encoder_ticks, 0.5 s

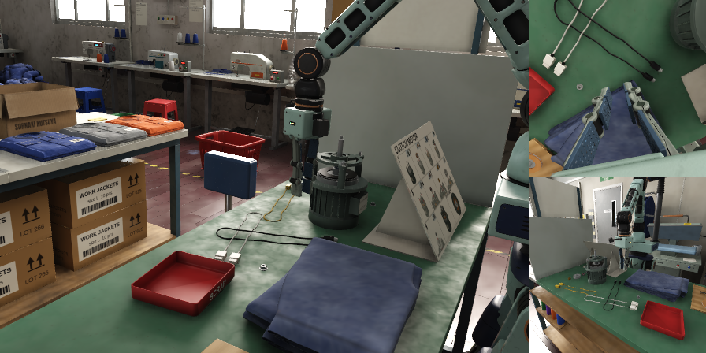R joints -25 33 -12 104 10 44 25, 502 130 171, 0 0 -100, -30 -95 0, 23. Torso joints 439. Base. Camera 64 1067 520, 48 -82 -31, -86 -51 5
1765,2423,1909,3230,2157,2548,2332,23,439,0,0,2048

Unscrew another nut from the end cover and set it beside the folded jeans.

1752,2388,1840,3253,2189,2573,2506,23,439,0,0,2048
